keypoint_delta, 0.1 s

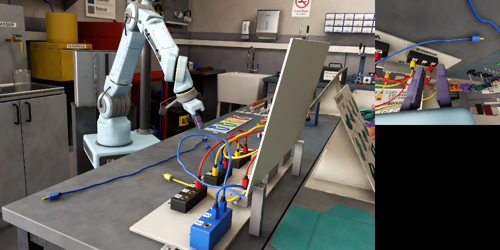R 46 263 1090, 40 91 10, -27 1 96, 21. Camera 393, 1 24 97, 100 -4 0

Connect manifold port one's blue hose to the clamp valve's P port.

R521512514497500541470500527
